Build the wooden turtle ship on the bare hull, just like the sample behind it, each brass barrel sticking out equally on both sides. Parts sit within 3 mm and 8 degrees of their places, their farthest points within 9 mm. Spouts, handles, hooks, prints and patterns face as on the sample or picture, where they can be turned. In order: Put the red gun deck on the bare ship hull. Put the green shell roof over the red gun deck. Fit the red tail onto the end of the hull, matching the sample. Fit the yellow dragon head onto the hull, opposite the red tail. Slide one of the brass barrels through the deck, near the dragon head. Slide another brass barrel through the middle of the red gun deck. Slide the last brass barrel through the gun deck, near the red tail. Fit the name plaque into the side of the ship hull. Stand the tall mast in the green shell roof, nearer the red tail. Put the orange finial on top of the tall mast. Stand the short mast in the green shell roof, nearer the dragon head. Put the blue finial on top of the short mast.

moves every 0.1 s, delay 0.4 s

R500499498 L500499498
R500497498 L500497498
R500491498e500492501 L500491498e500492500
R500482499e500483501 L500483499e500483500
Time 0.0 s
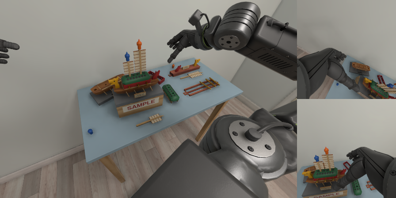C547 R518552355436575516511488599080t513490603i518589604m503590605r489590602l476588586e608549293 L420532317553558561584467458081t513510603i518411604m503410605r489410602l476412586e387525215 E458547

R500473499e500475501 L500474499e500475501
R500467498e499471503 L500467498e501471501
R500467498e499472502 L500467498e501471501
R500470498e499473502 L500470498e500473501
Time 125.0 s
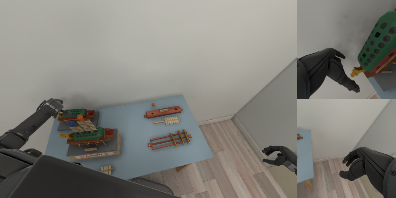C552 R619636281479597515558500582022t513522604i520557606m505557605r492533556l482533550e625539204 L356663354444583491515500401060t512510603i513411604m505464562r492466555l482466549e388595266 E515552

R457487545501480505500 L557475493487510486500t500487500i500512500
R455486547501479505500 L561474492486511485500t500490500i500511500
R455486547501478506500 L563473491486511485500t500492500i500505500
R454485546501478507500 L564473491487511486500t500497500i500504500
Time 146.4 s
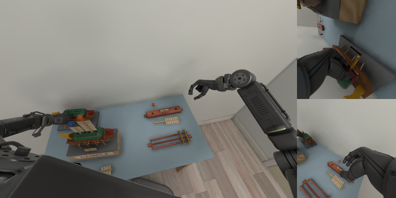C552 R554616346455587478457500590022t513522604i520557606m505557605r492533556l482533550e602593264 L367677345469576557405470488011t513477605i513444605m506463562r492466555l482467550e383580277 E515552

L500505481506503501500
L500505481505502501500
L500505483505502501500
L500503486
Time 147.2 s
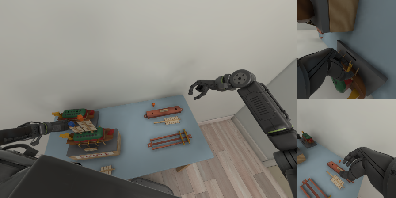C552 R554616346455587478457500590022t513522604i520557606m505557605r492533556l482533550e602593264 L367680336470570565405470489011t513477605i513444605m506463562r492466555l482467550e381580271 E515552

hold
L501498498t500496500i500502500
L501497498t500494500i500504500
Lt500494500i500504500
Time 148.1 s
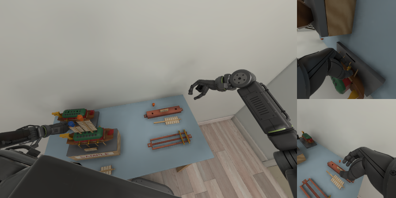C552 R554616346455587478457500590022t513522604i520557606m505557605r492533556l482533550e602593264 L367680334471568567405470489004t513472605i513447605m506463562r492466555l482467550e381580269 E515552

L501498499499500500500t501492497i501508497m500500498r500500498l500500498
L501497499496499500500t501490496i501508497m500500497l501500498
L502495500493498500500r500500497
L503493501490497499500i501509497m500500497l501499498
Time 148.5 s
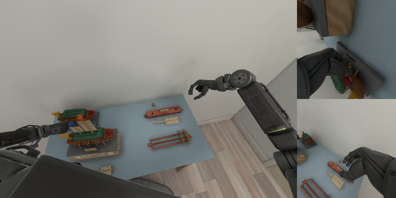C552 R554616346455587478457500590022t513522604i520557606m505557605r492533556l482533550e602593264 L367680334471568567405470489000t513469605i514450606m506463562r492466555l482467550e381580269 E515552

L503492501489497499500r500500498
L502492501490497499500m500500497r500500498l500500498
L501495500492498499500
Lm500500497r500500498l500500498
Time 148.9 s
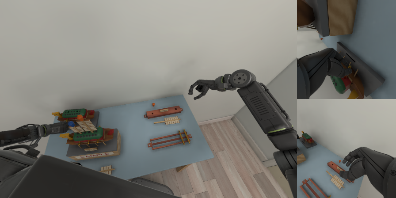C552 R554616346455587478457500590022t513522604i520557606m505557605r492533556l482533550e602593264 L367679334471571564405470490000t513467604i513451605m506463559r492466553l482467548e380579270 E515552

hold
Lm500500498r499500498l500500498
hold
Lm500499498r500499498l500499499
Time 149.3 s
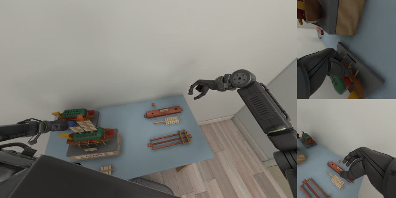C552 R554616346455587478457500590022t513522604i520557606m505557605r492533556l482533550e602593264 L367678335469578555405470490000t513467604i513451605m506463556r492466551l482467546e380575272 E515552

L501498499
L501498501
L500498503
L500499505499500500500
L499499506t500492497r499499499l500499499
L500499507
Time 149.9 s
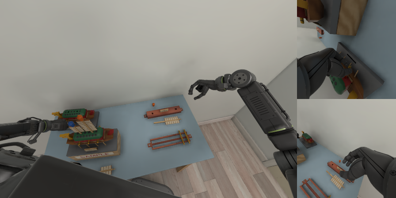C552 R554616346455587478457500590022t513522604i520557606m505557605r492533556l482533550e602593264 L367678335470579553405470490000t513467604i513451605m506462553r492465548l482466543e380575273 E515552

L499498506
L500498506499500500500
L500499505
hold
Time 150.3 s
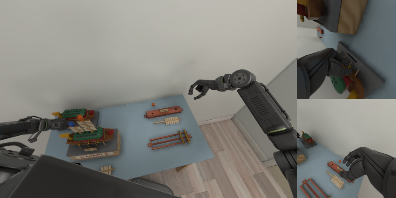C552 R554616346455587478457500590022t513522604i520557606m505557605r492533556l482533550e602593264 L367677336470579553405470491000t513467604i513451605m506462552r492465547l482465543e381576274 E515552

hold
hold
hold
L500498502
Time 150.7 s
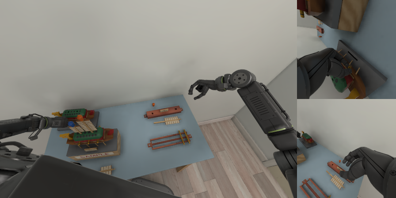C552 R554616346455587478457500590022t513522604i520557606m505557605r492533556l482533550e602593264 L367677339470580552405470491000t512468604i513451605m506462552r491464547l482465542e381577275 E515552

L500498504
L500499506
L500499507
L501499507
L500499507
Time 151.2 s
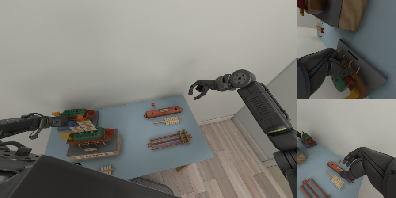C552 R554616346455587478457500590022t513522604i520557606m505557605r492533556l482533550e602593264 L367677340470580552405470491000t512468604i513451605m506462552r491464547l482465542e382577276 E515552

L500499507
L500499506
L501499504
hold
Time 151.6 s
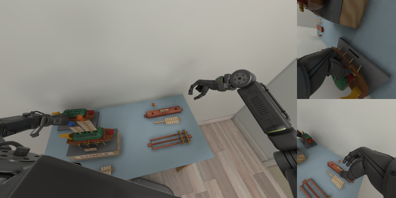C552 R554616346455587478457500590022t513522604i520557606m505557605r492533556l482533550e602593264 L367677342470580552405470491000t512468604i513451605m506462552r491464547l482465542e383579277 E515552

hold
hold
Lt501494498i501507498
Lt500498499i500502499
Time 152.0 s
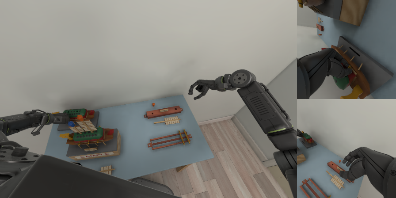C552 R554616346455587478457500590022t513522604i520557606m505557605r492533556l482533550e602593264 L366678344470580552405470491000t512468604i513451605m506462552r491464547l482465542e384581278 E515552

Lt500501500i500499500
Lt500501500
Lt500502500i500498500
Lt500502500i500498500
Lt500506500i500495500m500500501r500501501l500501501
Lt500506500i499497500m500503503r500502503
Lm500501506r500501505l500502504
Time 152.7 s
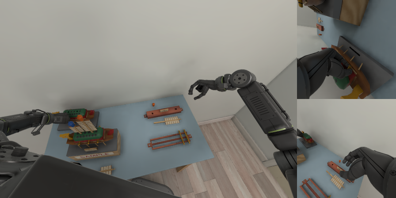C552 R554616346455587478457500590022t513522604i520557606m505557605r492533556l482533550e602593264 L366677345470580552405470491001t513469604i513449605m506462552r491464547l482465542e384581279 E515552

Li499498500
Lt500501500m500500504r500500502l501501505
Lr500499503
Lm499500502l501500503
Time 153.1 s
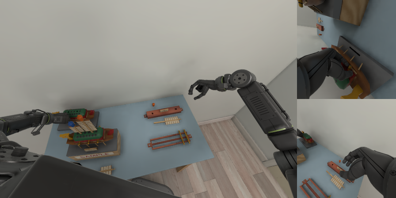C552 R554616346455587478457500590022t513522604i520557606m505557605r492533556l482533550e602593264 L366677345470580552405470491007t513474604i513446605m506463554r491466548l481465543e384581279 E515552

Lm499500502r500500502
L501498498r500500501
L503495494m500500502
L504491487r500501501
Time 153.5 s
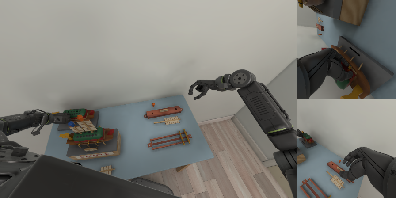C552 R554616346455587478457500590022t513522604i520557606m505557605r492533556l482533550e602593264 L366677345470580552405470491009t512476604i513445605m506464559r491465553l482467549e384581279 E515552

L507484478
L509478469500501498500i500501500
L510473459499502493500
L510469452497504487500
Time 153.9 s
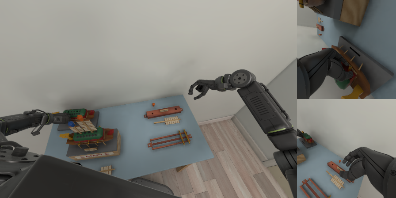C552 R554616346455587478457500590022t513522604i520557606m505557605r492533556l482533550e602593264 L367677344470580552405470491010t512476604i512444605m505464561r491465554l482467550e384580278 E515552

L510467446496506482500
L511466444496507479500
L514468443495508477500
L517470443494508477500
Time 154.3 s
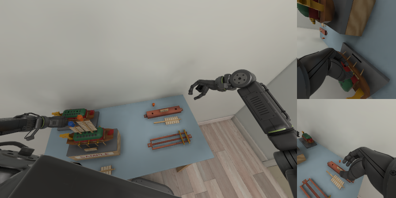C552 R554616346455587478457500590022t513522604i520557606m505557605r492533556l482533550e602593264 L369670334473581552404473492010t512476604i512444605m505464562r491466555l482467550e378569273 E515552

L523474443494508478500
L528478444493508479500
L536484448492508481500
L544490454491508483500
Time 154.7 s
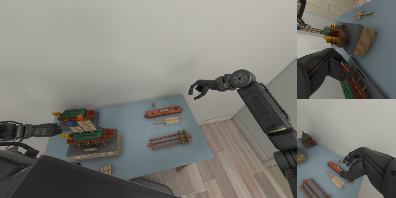C552 R554616346455587478457500590022t513522604i520557606m505557605r492533556l482533550e602593264 L374660316496587549400495500010t512476604i512444605m505464562r491466555l482467550e376556271 E515552

L552497462491507486500
L558502469492506489500
L562506477493505491500
L565509484494504493500
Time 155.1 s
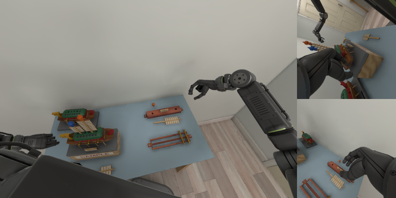C552 R554616346455587478457500590022t513522604i520557606m505557605r492533556l482533550e602593264 L384653298520589541402518508010t512476604i512444605m505464562r491466555l482467550e375550270 E515552

L566510489494503495500
L567510493495502497500
L567508495495501498500
L568508497496500498500
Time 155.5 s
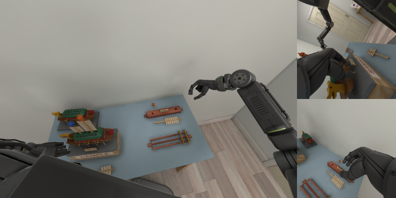C552 R554616346455587478457500590022t513522604i520557606m505557605r492533556l482533550e602593264 L400654289532589532405529512010t512476604i512444605m505464562r491466555l482467550e375549270 E515552

L567506499497500498500
L567505500497500498500
L567504500497499498500
L568504501
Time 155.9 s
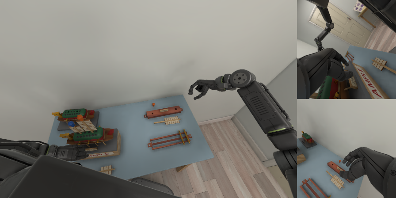C552 R554616346455587478457500590022t513522604i520557606m505557605r492533556l482533550e602593264 L425658287536590525407534512010t512476604i512444605m505464562r491466555l482467550e375554270 E515552

L568503501498498498500
L567502502499498499500e512541504
L567501503499497499500
L567500503499497499500
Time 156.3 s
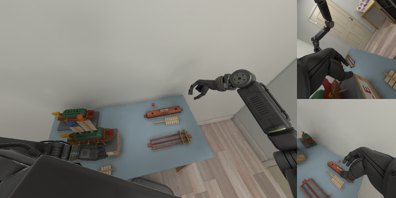C552 R554616346455587478457500590022t513522604i520557606m505557605r492533556l482533550e602593264 L447660287538590522408537510010t512476604i512444605m505464562r491466555l482467550e376563270 E515552

L568500503500497499500
L567500504500496500500
L567500505501496501500
L567500506501495501500
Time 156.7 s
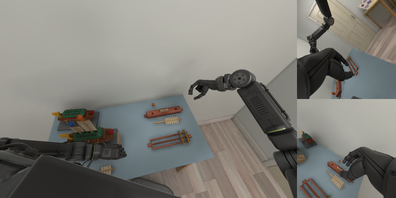C552 R554617346455587478457500590022t513522604i520557606m505557605r492533556l482533550e602593264 L466661288539590522408538508010t512476604i512444605m505464562r491466555l482467550e379576270 E515552

L567501508501495502500
L567501510502494503500
L566502512502493505500
L566504513503493506500
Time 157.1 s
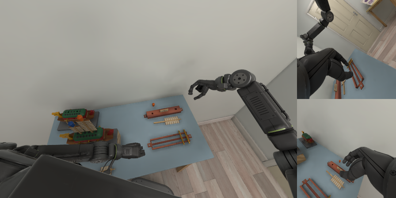C552 R554617346455587478457500590022t513522604i520557606m505557605r492533556l482533550e602593264 L489662290538590523408538504010t512476604i512444605m505464562r491466555l482467550e388594268 E515552

L565507516504492508500
L564509519504492510500
L562512522505491512500
L560515525505491514500
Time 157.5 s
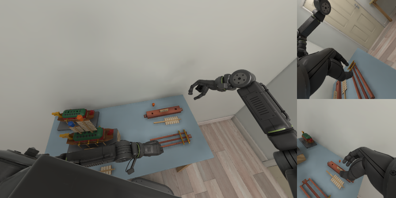C552 R554617346455587478457500590022t513522604i520557606m505557605r492533556l482533550e602593264 L513663294532591527406534498010t512476604i512444605m505464562r491466555l482467550e404613264 E515552

L557519528506491517500
L553522530506491518500
L543525529506492517500
L532527525505493514500e558489520
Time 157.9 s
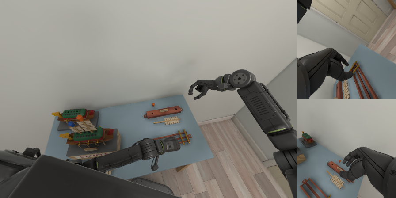C552 R554617346455587478457500590022t513522604i520557606m505557605r492533556l482533550e602593264 L534667301519592533403523490010t512476604i512444605m505464562r491466555l482467550e429625262 E515552

L518526518503496509500e535489524
L507522512e517491524
L499515507e506495516
Le502497509
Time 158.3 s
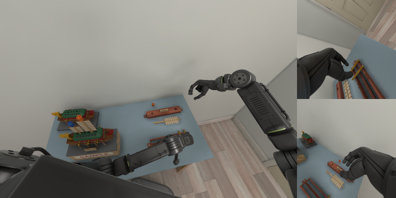C552 R554617346455587478457500590022t513522604i520557606m505557605r492533556l482533550e601593264 L550674311497592539402505481010t512476604i512444605m505464562r491466555l482467550e456627264 E515552

hold
hold
hold
hold
